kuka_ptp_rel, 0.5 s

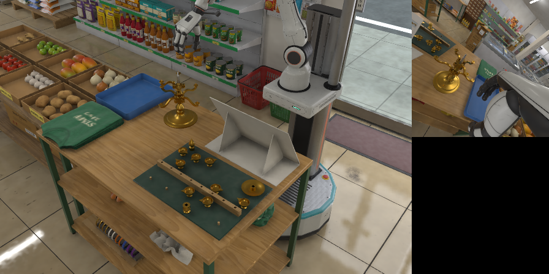R joints 76 15 98 23 66 -110, 322 -520 1111, 0 -7 -100, 100 -10 0, 72, tips 21 20 176, 34 113 178, 9 113 178, -14 57 94, -30 55 84. Torso joints 579. Base. Camera 1680 959 2041, -56 -56 -61, -70 71 -1

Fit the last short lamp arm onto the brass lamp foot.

PTP_REL {A1 5.14, A2 -10.06, A3 14.89, A4 -3.69, A5 -32.12, A6 32.51}
GRIP(71.8)
